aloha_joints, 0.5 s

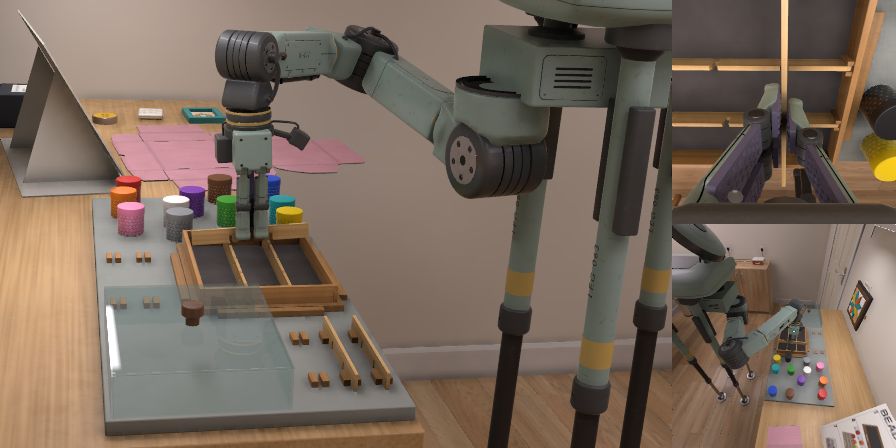R joints 77 101 -73 128 -68 98 -125, 562 -64 77, -6 0 -100, 0 -100 0, 3. Torso joints 577. Base. Camera 816 1448 576, -23 -92 -30, -97 22 6
[1.337, 1.763, -1.281, 2.237, -1.190, 1.707, -2.188, 0.03, 0.577, 0.000, 0.000, 0.000]

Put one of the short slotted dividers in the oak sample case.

[1.347, 1.746, -1.299, 2.262, -1.234, 1.680, -2.182, 0.00, 0.577, 0.000, 0.000, 0.000]
